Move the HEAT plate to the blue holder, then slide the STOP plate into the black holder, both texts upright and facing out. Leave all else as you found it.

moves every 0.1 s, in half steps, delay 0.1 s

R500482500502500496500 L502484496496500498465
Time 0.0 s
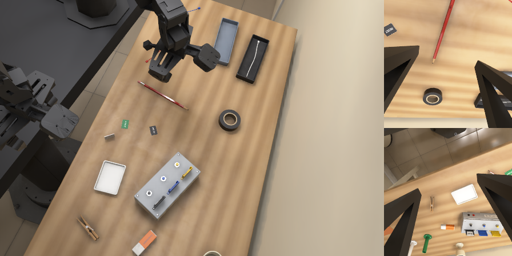C565 R441657315499600499543501590066 L506673368499600501543499590066

R493482493 L500486471495500492500
R482482480 L496486428492500481500
R471480471 L491488384490502466500
R467470464 L483488353487506454500
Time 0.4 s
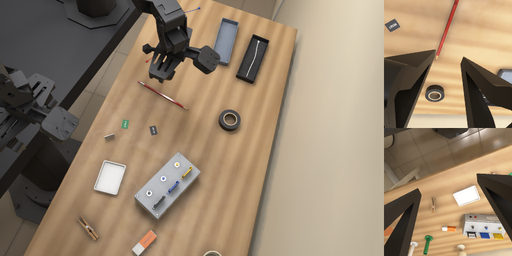C565 R440659314497600498543503590066 L507673364504600500542498591031

R465468461 L479488337480510444500
R464472459 L480488331474514438500
R470474465 L481488328467518438500
R480474477 L479488330462522439500
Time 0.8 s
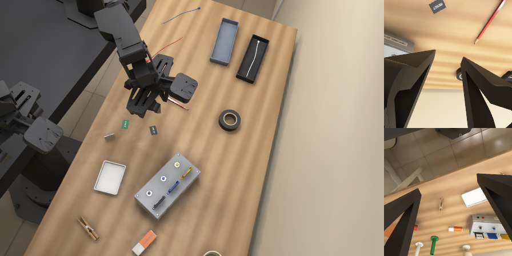C565 R434658309498600498543503590066 L503674339532594491544493589031

L479486330457524442500
L479484330455528446500
L485484331457532452500
L495488336459532460500
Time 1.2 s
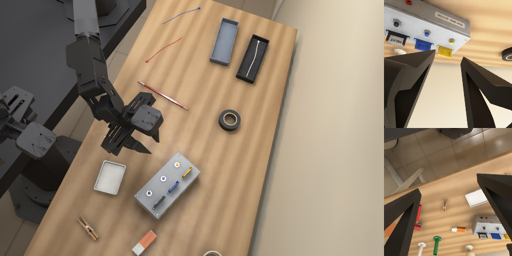C565 R433658307498600498543503590066 L499676313555577468554497584031

L515492359466528467500
L535494393473522477500
L542488432480514484500
L536480464
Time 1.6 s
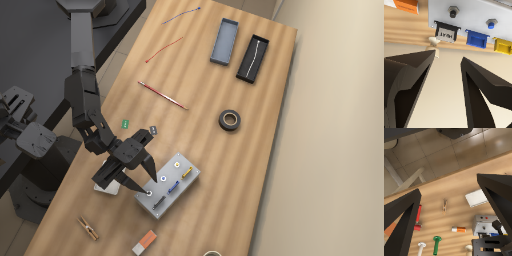C565 R433658307498600498543503590066 L500679293560561448566500575031

L528474484
hold
hold
L504476488494502499500
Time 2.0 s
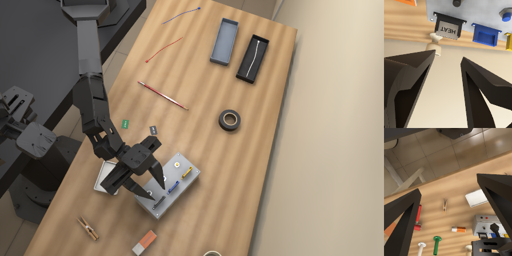C565 R433658307498600498543503590066 L504680290561559446566500575031

L511482481494502502500
L518490476493504504500
L525496476493502507500
L525498484
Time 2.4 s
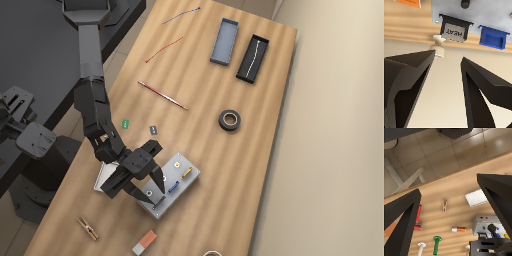C565 R433658307498600498543503590066 L504681288558559445568501573031

L520498490495500503500
L510494493
L503486493
hold
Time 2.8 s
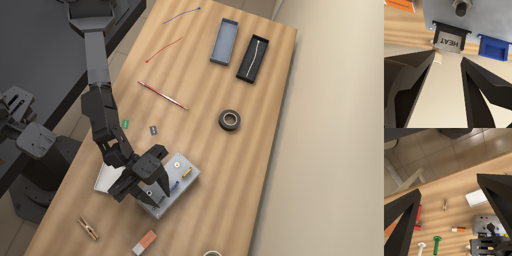C565 R433658307498600498543503590066 L507685287557561445568503573031

hold
L501474494
L494458494492500498500
L487442494489502498500
L487438494
hold
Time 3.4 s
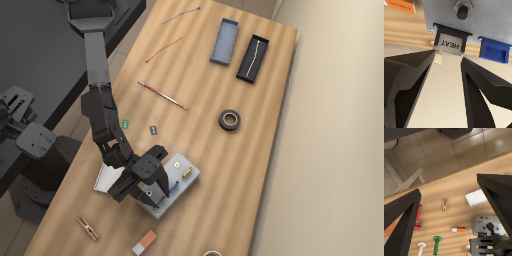C565 R433658307498600498543503590066 L507685287557561445568503574031

L488432493
hold
hold
L493430497
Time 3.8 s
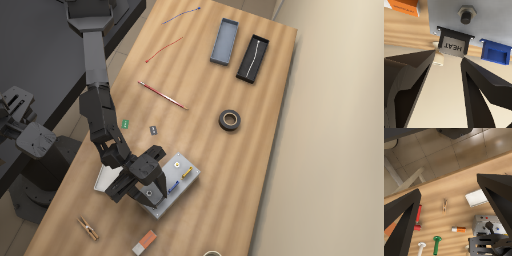C565 R433658307498600498543503590066 L505685287556561444568504573031

L491426497488500496500
hold
L491430497
L492434495490502495500
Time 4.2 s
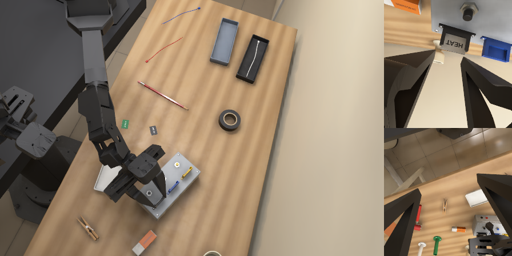C565 R433658307498600498543503590066 L505684287557560444568504573031

hold
hold
L503456498492500498500
L507472500496498501500
L509476499497498502500
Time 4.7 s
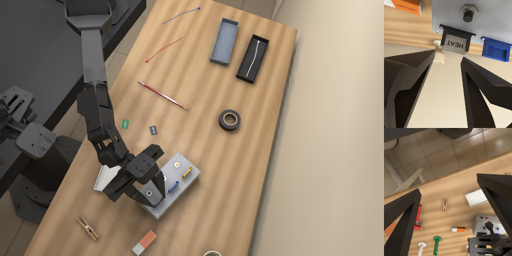C565 R433658307498600498543503590066 L505684287557560444568503573031

hold
hold
hold
L508476497
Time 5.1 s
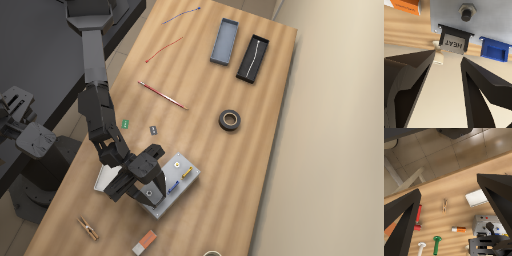C565 R433658307498600498543503590066 L505684287556562445568504574031

L509476499
hold
L509476499
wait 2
L503486498497500499500
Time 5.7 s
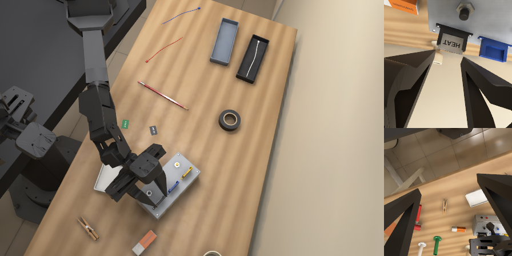C565 R433658307498600498543503590066 L506684287557562445567504574031

L502492496
L502494496
hold
hold
hold
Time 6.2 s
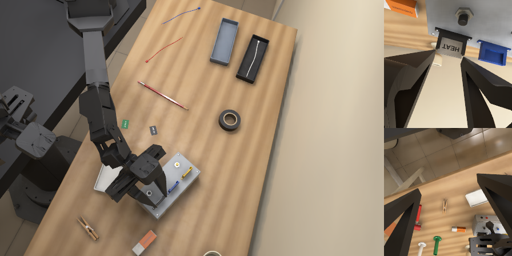C565 R433658307498600498543503590066 L506685287556562445567504574031

L502486496499500498495
hold
L501486497499500498495
L501486497497500499500
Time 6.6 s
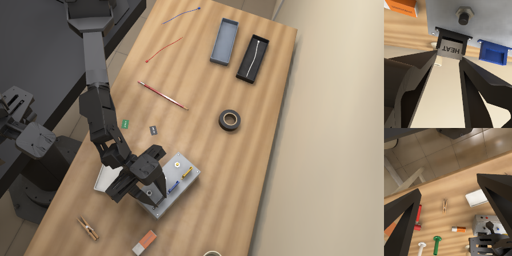C565 R433658307498600498543503590066 L506685287557562446567503574027

L501486497497500499495
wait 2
L501452497492500498500
L499420496489500498500
L499400496
L502384499
L510382508488500496500
L521390522490500495500
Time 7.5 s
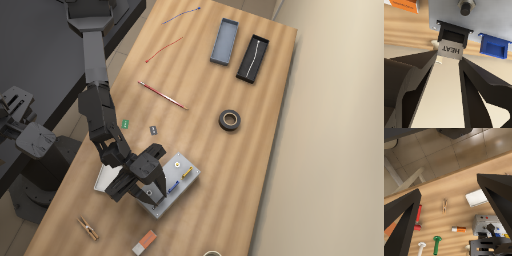C565 R433658307498600498543503590066 L506682287556562446567503574026

L536404536490500492500
L550426546
L551444545493500493500
L544458538
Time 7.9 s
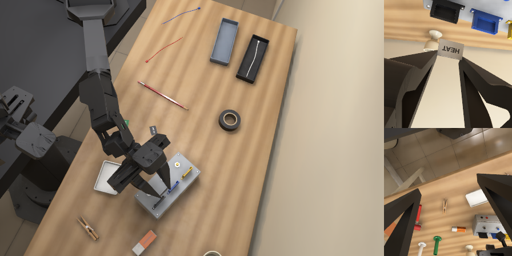C565 R433658307498600498543503590066 L509676291557562446568502573026

L525484524495500496500
L508502509496500498500
L497496499
hold
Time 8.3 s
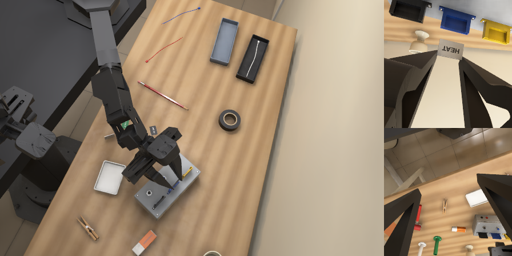C565 R433658307498600498543503590066 L514680296558562447567500574026

L497480495496502498500
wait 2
L494460494493502497500
L492450495491502497500
L493468497493502497500
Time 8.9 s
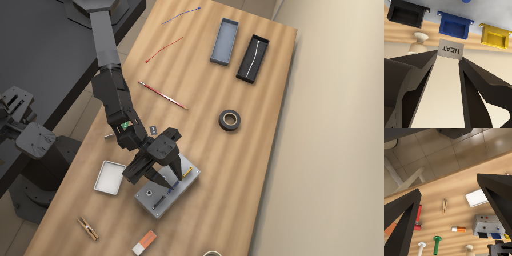C565 R433658307498600498543503590066 L514681297558562447567500574026

L496488501496502498500
L499490498
L501486497
L501486497
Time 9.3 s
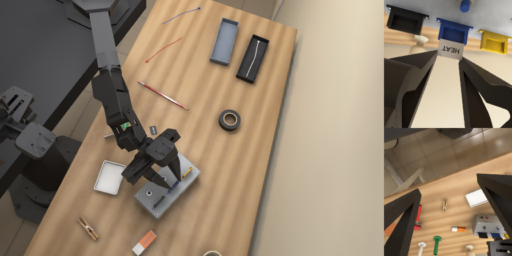C565 R433658307498600498543503590066 L514683297558562447568500574026

L499486498
hold
hold
L498484497496502498500
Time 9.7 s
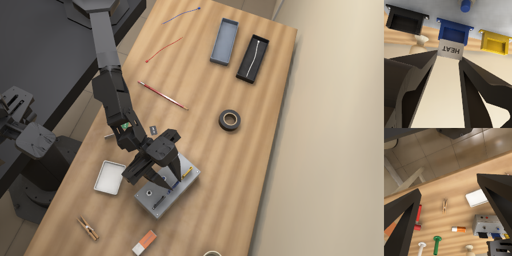C565 R433658307498600498543503590066 L514683297558561447568500574026

L497480492495502496500
L497482492494502494500
L497482492493502493500
L497484492
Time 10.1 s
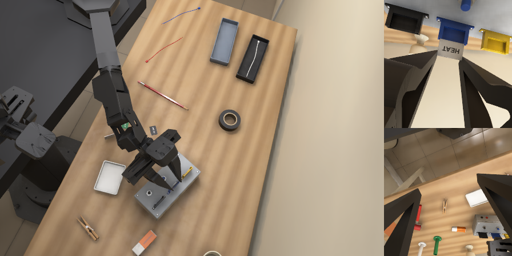C565 R433658307498600498543503590066 L514683296559560446568500574026

hold
hold
L493464497493502497500
L493452500491502497500
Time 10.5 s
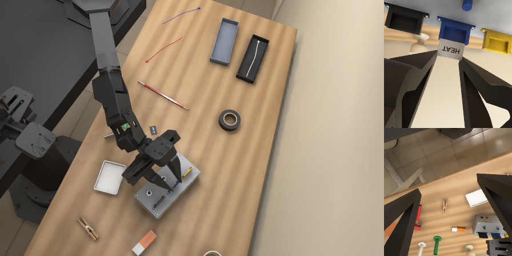C565 R433658307498600498543503590066 L514683296560559445568499573026

L493470500492502498500
L494484499494502499500
L498490497
L499490496
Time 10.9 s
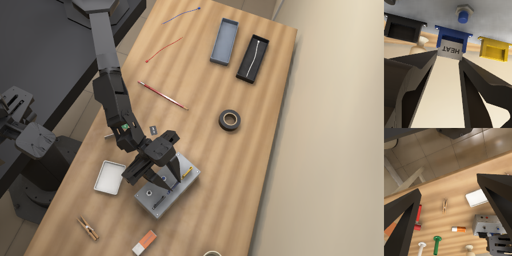C565 R433658307498600498543503590066 L514685297559559445568500573026

hold
hold
L501488497496500498516
hold
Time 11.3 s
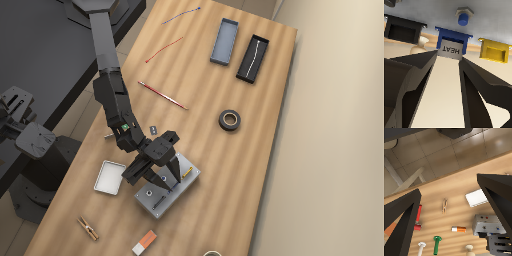C565 R433658307498600498543503590066 L514685297559558445568500573029

hold
L499486496499502498500
hold
hold
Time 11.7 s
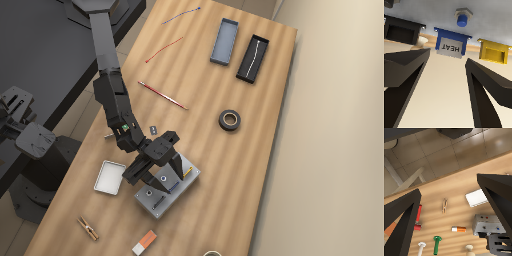C565 R433658307498600498543503590066 L514686297560558445568500573042

hold
hold
L494442499493500497500
L486408507491500497500
L465378523490502495500
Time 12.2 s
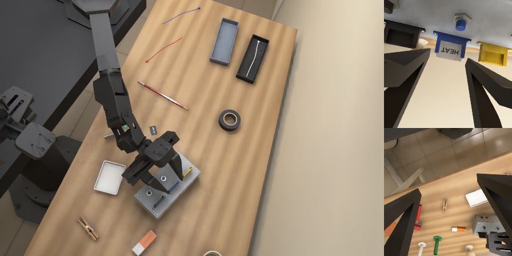C565 R433658307498600498543503590066 L514687297559559446568499573042

L441358541487506494500
L413382561487512494500
L393422577488518493500
L382454587491526494500
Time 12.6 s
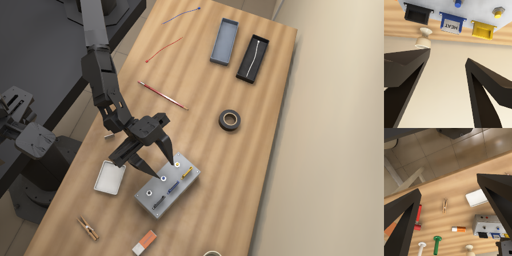C565 R433658307498600498543503590066 L505674304559557443570500572042

L378470594494534494500
L380474598497540499500
L384478600499542503500
L385484599501542509500
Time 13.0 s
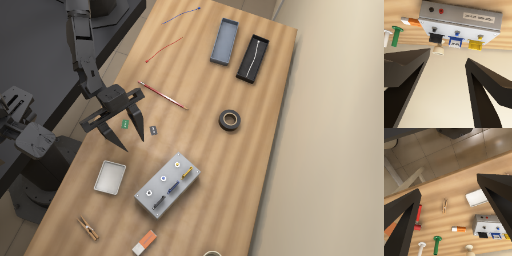C565 R433658307498600498543503590066 L486675319548557434581500559042

L388498592503538512500
L412542567508532512500
L444586542510524512500
L472594519510516508500
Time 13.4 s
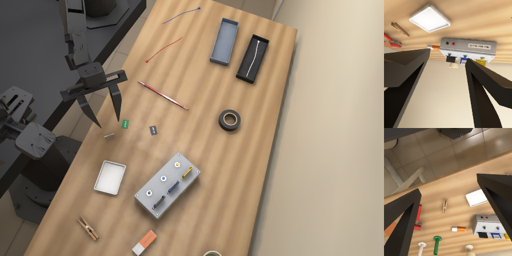C565 R433658307498600498543503590066 L470680333531563429591503542042

L488582508
L497548502
hold
hold
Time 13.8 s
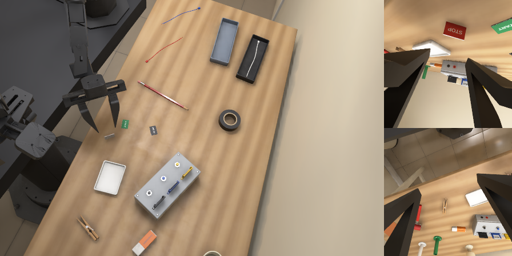C565 R433658307498600498543503590066 L468693335526567430592505539042

hold
L507502488499500498500
L511508481
L516514477496498498500
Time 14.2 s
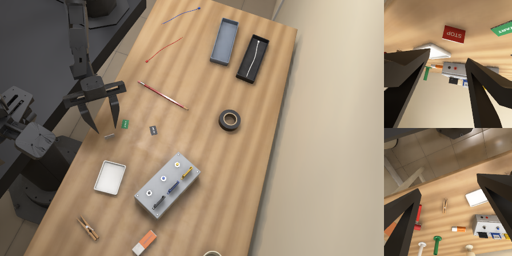C565 R433658307498600498543503590066 L468694335526567431593503537042

L516514477496498498500
L510516486498500497500
L506514491
L504506495
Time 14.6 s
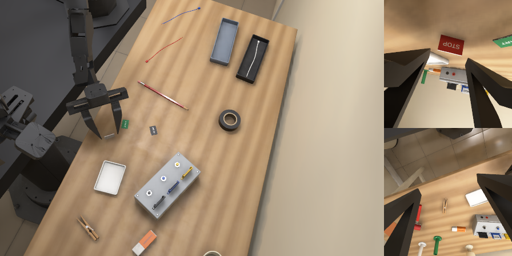C565 R433658307498600498543503590066 L469699333526568431592503538042

hold
hold
L503494498501500497500
hold
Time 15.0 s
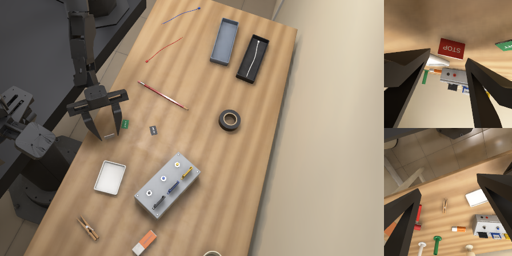C565 R433658307498600498543503590066 L469700333527567431593502538042

hold
hold
L504490495497498499495
hold
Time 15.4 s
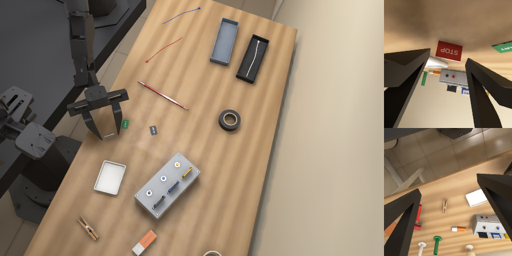C565 R433658307498600498543503590066 L470700333527568432592502538041

L503490493497500499495
hold
L503490493497500499495
hold
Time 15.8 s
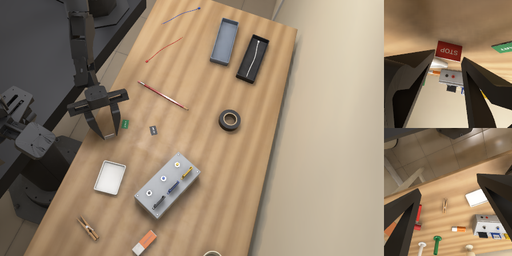C565 R433658307498600498543503590066 L470700333527568432592502538028

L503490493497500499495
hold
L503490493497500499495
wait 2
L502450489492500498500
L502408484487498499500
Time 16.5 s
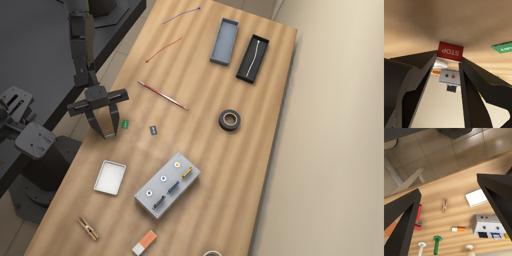C565 R433658307498600498543503590066 L470700333527568432592502538026

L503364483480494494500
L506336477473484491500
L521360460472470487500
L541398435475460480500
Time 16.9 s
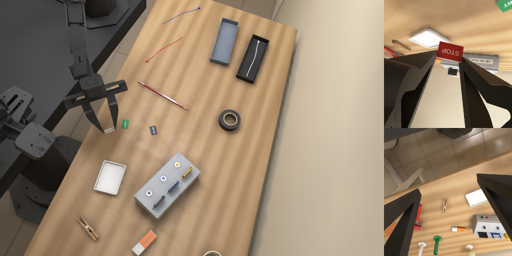C565 R433658307498600498543503590066 L471686332532563429591500541027

L562434416480452480500
L576464405487450484500
L581474401495456492500
L580474400498460501500
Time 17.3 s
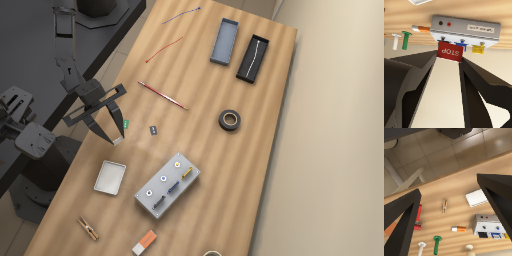C565 R433658307498600498543503590066 L480678320555553435578496563026

L582474396503470512500
L589472394504476521500
L594472391506488527500
L596472392503496529500
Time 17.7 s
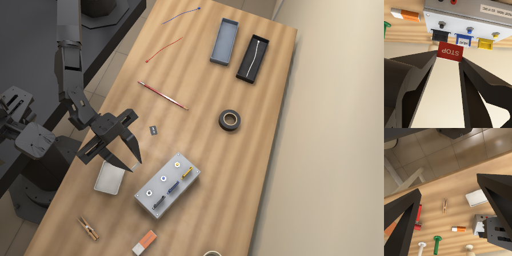C565 R433658307498600498543503590066 L492677303561559447568495573026

L580482407498500523500
L559492430495500515500
L534502456
L513502472
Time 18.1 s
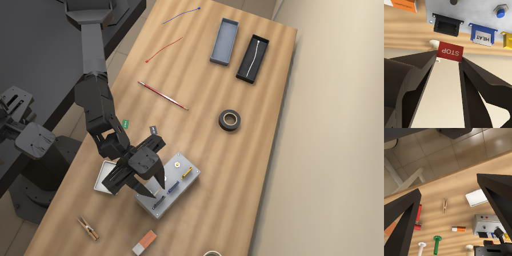C565 R433658307498600498543503590066 L505678289554567449569500573026

L505492485
L505478490
L506470494493500497500
hold
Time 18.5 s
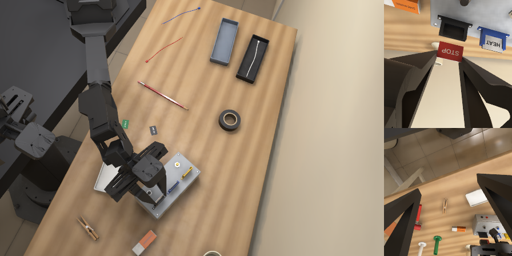C565 R433658307498600498543503590066 L505681287553568449569501573026

hold
L505478497
L504482495
L504486495
L504486495
hold
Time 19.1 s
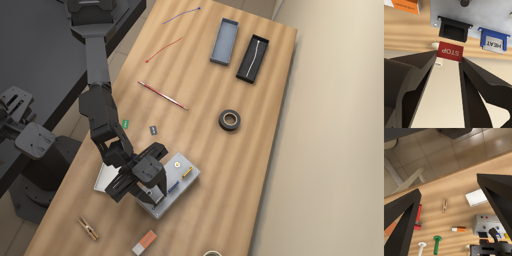C565 R433658307498600498543503590066 L506681287553567449569501573026

hold
L503484498
hold
L503480498
L501462497493500497500
L499442498491500497500
L499438498
L498438497489500498500
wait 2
L498440497
L496442498
hold
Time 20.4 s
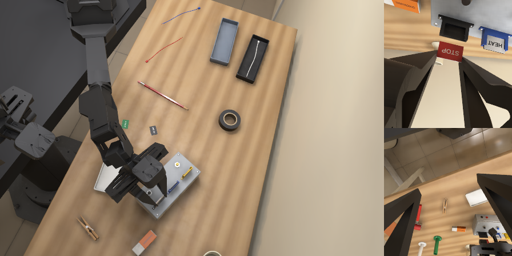C565 R433658307498600498543502590066 L506681287553567448569502573026

hold
L498434497
hold
L498438497
L501460497493502497500
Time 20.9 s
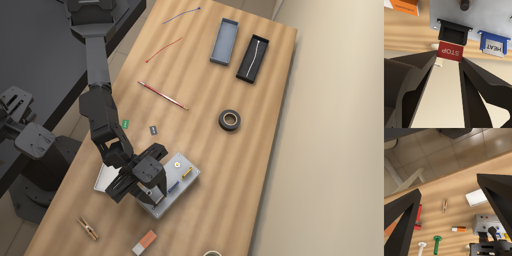C565 R433658307498600498543502590066 L506682287553567449569502573026

L501484497497500499500
L503486498
L503486498
hold
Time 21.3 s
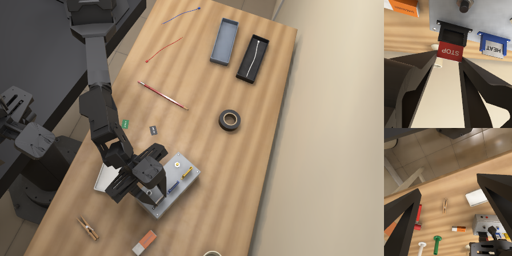C565 R433658307498600498543502590066 L505683287553568449569501573026

hold
L505478497
L507476496
hold
L507476496
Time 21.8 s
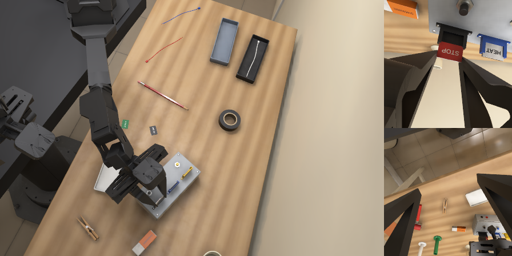C565 R433658307498600498543502590066 L505684287553568449569501573026

hold
hold
L506460498492500498500
L503450501489500498500
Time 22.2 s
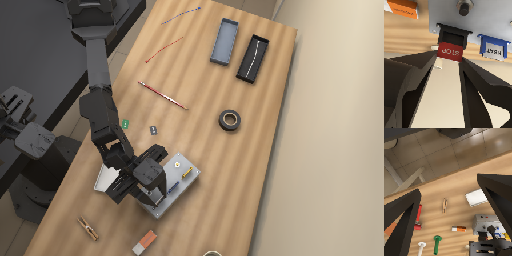C565 R433658307498600498543502590066 L506684287553568449569501573026

L503462501
L501464497490502499500
L501478497494502499500
L501488497
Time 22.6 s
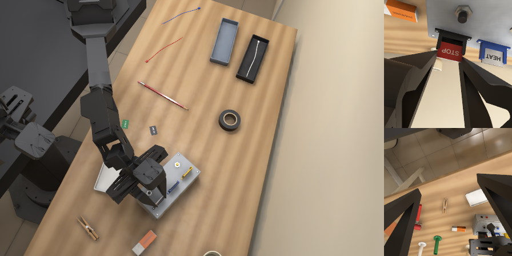C565 R433658307498600498543502590066 L506685287552568448569502572026

L501490497
L500492500497500499500
L500492500
hold
hold
